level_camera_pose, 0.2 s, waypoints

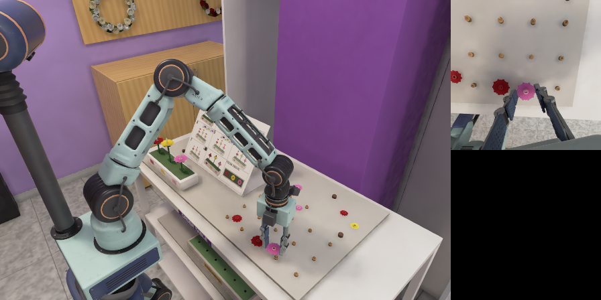R 118 751 641, 1 100 1, 84 0 -55, 44. Base. Camera 819, -2 53 85, 100 4 0
R529688410501600501584500445044 B500500500

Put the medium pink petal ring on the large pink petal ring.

R522682419501600500584500445039
